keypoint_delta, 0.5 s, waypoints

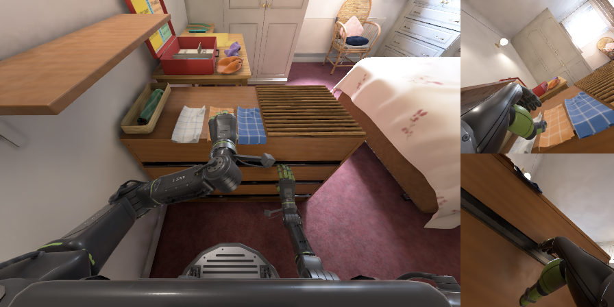R 251 692 427, 0 41 91, 0 -91 41, 96, tips 15 -12 123, 21 105 125, 4 106 125, -13 107 122, -28 104 103. L -1 339 392, 3 69 72, 6 72 -69, 29, tips 15 -25 124, 21 -69 125, 4 -69 125, -13 -70 122, -27 -71 109. Base. Head 0 50. Camera 1154, 0 77 64, 100 0 0

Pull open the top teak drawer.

R500503506500498501500498499t500500500i500501500m500500500r500500500l500500500 L500500500500497503500503497t500499500i500500500m500500500r500500500l500501500 B500500500 E499500
